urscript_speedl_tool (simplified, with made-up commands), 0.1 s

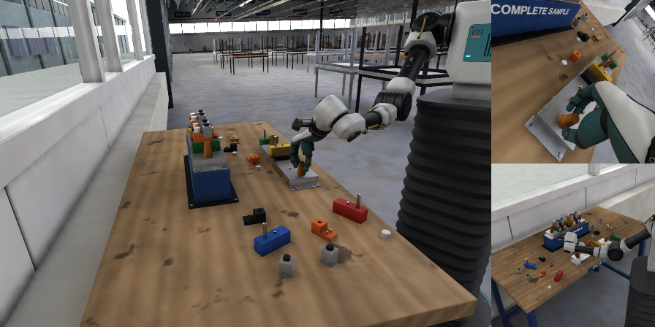R 169 384 920, 1 100 0, -47 0 88, 27, tips 14 25 125, 24 66 125, 6 67 125, -10 42 56, -22 41 51. Base. Camera 1327, -1 37 93, 100 4 0

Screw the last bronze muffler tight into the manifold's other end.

speedl(in_tool([-0.003, -0.006, -0.002, 0.02, 0.02, -1.89]), a=5)
rq_move(160)
set_thumb([0.000, 0.000, 0.000])
set_index([0.000, 0.000, 0.000])
set_middle([0.000, 0.000, 0.000])
set_ring([0.001, -0.005, 0.015])
set_little([0.004, -0.004, 0.018])
set_base([0.000, 0.000, 0.00])
